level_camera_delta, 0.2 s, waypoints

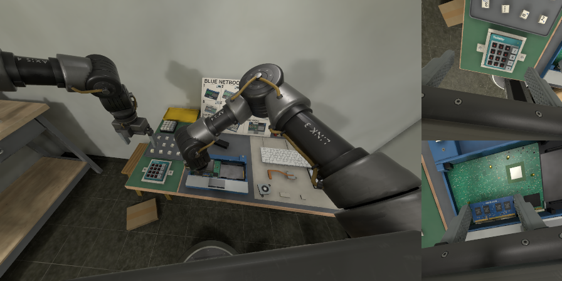R -38 579 336, 4 95 31, 99 0 -13, 66. L -291 442 387, 0 100 0, 99 0 -13, 110. Base. Camera 608, 0 74 67, 100 0 0

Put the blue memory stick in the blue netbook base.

R500502500500500500507 L500499500 B501500500
